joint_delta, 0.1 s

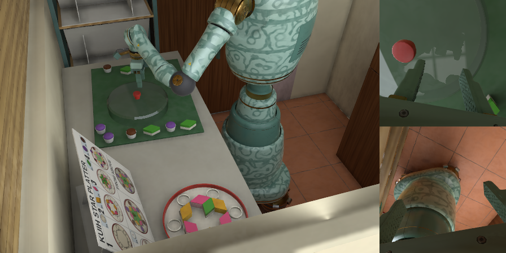R joints 32 44 -70 119 71 -103 101, 294 -175 -7, 0 1 -100, 0 -100 -1, 110. L joints 13 45 -5 111 103 -140 103, 378 391 105, -1 0 -100, 50 -87 -1, 50. Torso joints 377. Base. Camera -528 1360 1034, 41 -61 -67, -83 -56 0

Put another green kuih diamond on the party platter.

R500501500501501499501500 L619456403422471502469500 B500500500
